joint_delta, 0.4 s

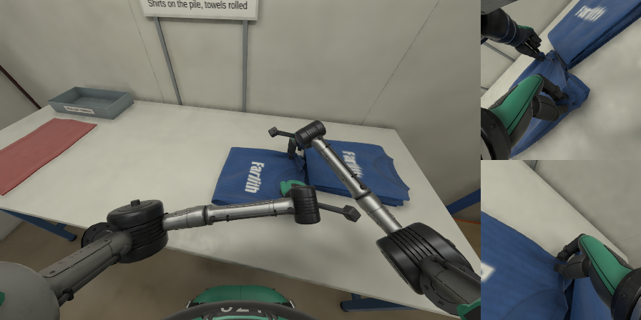R joints 36 24 -31 87 12 -74 40, 599 -205 846, 0 0 -100, 98 -22 0, 1, tips 15 38 125, 21 55 126, 7 53 126, -10 42 57, -22 41 52. L joints 50 1 -82 95 10 -86 71, 378 -170 840, 0 0 -100, -97 26 0, 1, tips 16 -37 125, 24 -53 126, 6 -53 126, -10 -42 57, -22 -41 52. Torso joints 290. Base. Head 0 43. Camera 117 0 1344, 67 0 -74, 0 -100 0

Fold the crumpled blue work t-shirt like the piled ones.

R504500501502502495498561t500471499i503530499m499531499r500499508l500499506 L501500503508502492499560t499527499i499468500m500469499r501502506l501502505 B500500500 E499500
